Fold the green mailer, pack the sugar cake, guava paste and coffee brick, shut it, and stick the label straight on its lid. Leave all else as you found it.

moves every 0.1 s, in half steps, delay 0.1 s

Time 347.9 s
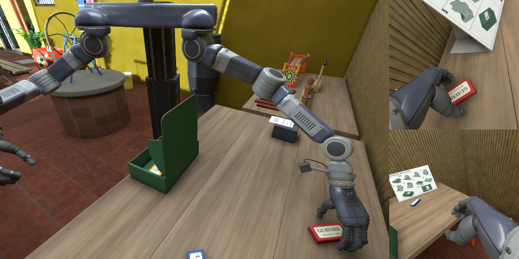C532 R376597349576565498505491401041t515519624i521575625m504575625r488576622l472578609e333570454 L596634327500600501492499600074t515498625i521409625m504408626r488408622l472407608e565557418

hold
hold
hold
Lt500496500i500505500m500505500r500505500l500505501
hold
Lt500496500i500505500m500505500r500505500l500505501
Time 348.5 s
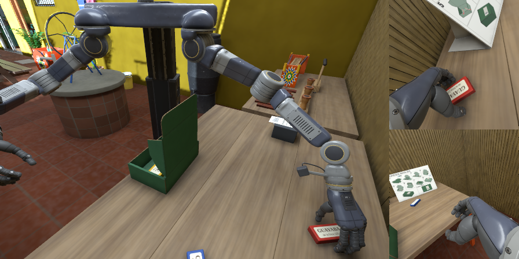C532 R376597349576565498505491401041t515519624i521575625m504575625r488576622l472578609e333570454 L597636327500600500492500600070t515496625i521412625m504411625r488411622l473412609e564559417

Lt499496500i500505500m500505500r500505500l499501499
Lt499496500i500505500m500505500r500505500l499498499
Lt500496500i500505500m500505500r500505500l499497498
Lt500496500i500505500m500505500r500505500l499497498
Lt500496500i500505500m500505500r500505500l499497498
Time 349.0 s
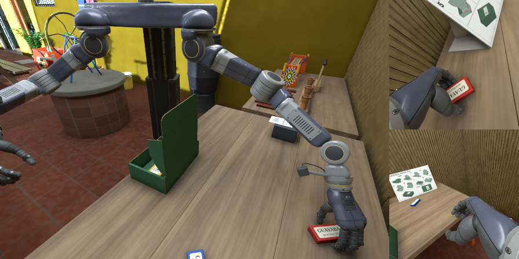C532 R376597349576565498505491401041t515519624i521575625m504575625r488576622l472578609e333570454 L597636327500600500492500600056t515490625i521419625m504419625r488419622l473418611e564558417

Lt500496500i500505500m500505500r500505500l499492498
Lt500496500i500505500m500505500r500505500
Lt500496500i500505500m500505500r500505500
Lt500495500i499500500m500505500r500505500
Lt500499500i500498500m500505500r500505500
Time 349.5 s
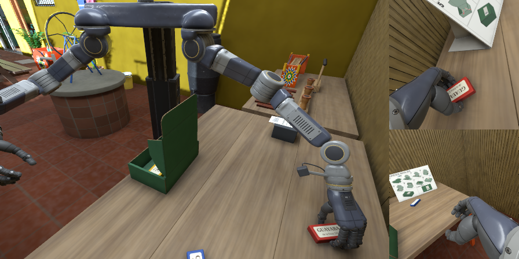C532 R376597349576565498505491401041t515519624i521575625m504575625r488576622l472578609e333570454 L597636327500600500492500600043t515485625i521426625m504426626r488427622l472410609e564558417

Lt500496499i500503499m500501499r500502500
L500500503t501488498i500508499m500502499
Lt501480496i500511498m500504498r500503499
Lt501479496i500510498l500501500
Li500511498m500506498
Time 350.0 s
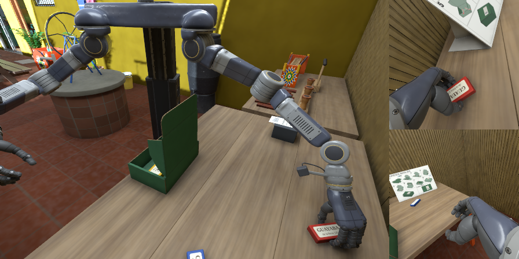C532 R376597349576565498505491401041t515519624i521575625m504575625r488576622l472578609e333570454 L597636327500600500492500600040t516483624i521428625m504428625r488429622l472410609e564559417

Lm500506499
Ll500502500
Lt500479496
hold
hold
Ll500501500
hold
hold
Ll500501500
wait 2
L498478501e511482507
L500452500e520468515
L501424502498500501500e526454523
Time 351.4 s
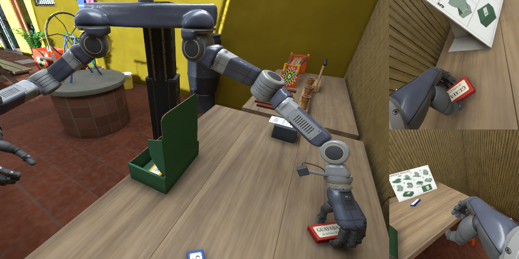C532 R376597349576565498505491401041t515519624i521575625m504575625r488576622l472578609e333570454 L596635327500600501492500600040t516483624i521428625m504428625r488429622l473415609e565557418

L498406504t499480496l500501500e529444526
L489398506500504500500e527440527
L472406510500508500500e524444529
L443436518500516500500e519458542
L415466526500524500500e515478540
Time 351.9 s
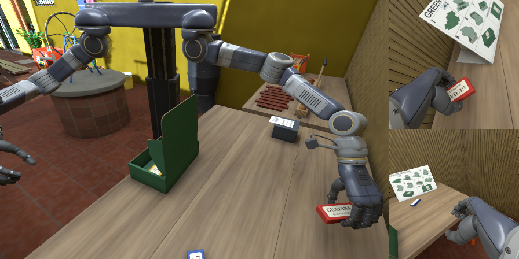C532 R376597349576565498505491401041t515519624i521575625m504575625r488576622l472578609e333570454 L594611328500600500495500600040t515483624i521428625m504428625r488429622l473416609e572542426

L402484529501528502500e510484538
L399492531501530502500e507490531
L399494531501530502500e505494525
L399492531498528501500e504492517
L400494533498528501500e504490517
